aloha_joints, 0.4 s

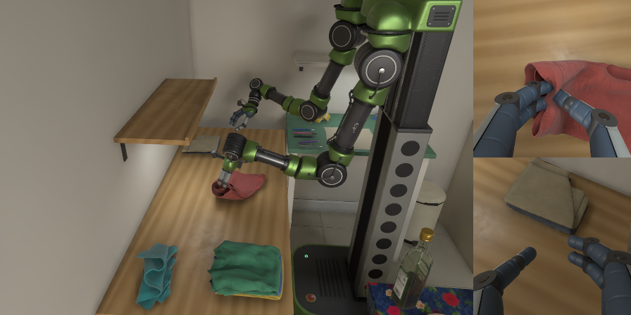R joints 38 13 88 47 -113 22, 562 -411 102, 64 16 -75, 43 -88 19, 40, tips 0 -29 146, 12 28 147, -12 28 146. L joints -4 7 100 40 -95 83, 559 115 93, 31 -3 -95, -22 -98 -4, 0, tips 0 8 144, 12 -4 146, -12 -7 145. Torso joints 669. Base. Camera 395 1255 891, 8 -86 -51, -100 -9 -1
[-0.072, 0.128, 1.744, 0.697, -1.654, 1.440, 0.00, 0.000, 0.008, 0.144, 0.012, -0.004, 0.146, -0.012, -0.007, 0.145, 0.664, 0.230, 1.537, 0.817, -1.965, 0.380, 0.32, 0.000, -0.029, 0.146, 0.012, 0.028, 0.147, -0.012, 0.028, 0.146, 0.669, 0.000, 0.000, 0.000]

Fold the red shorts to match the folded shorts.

[-0.240, 0.080, 1.876, 0.535, -1.559, 1.572, 0.00, 0.000, -0.013, 0.132, 0.012, 0.014, 0.136, -0.012, 0.008, 0.137, 0.664, 0.230, 1.536, 0.817, -1.965, 0.380, 0.32, 0.000, -0.030, 0.145, 0.012, 0.028, 0.147, -0.012, 0.028, 0.146, 0.669, 0.000, 0.000, 0.000]
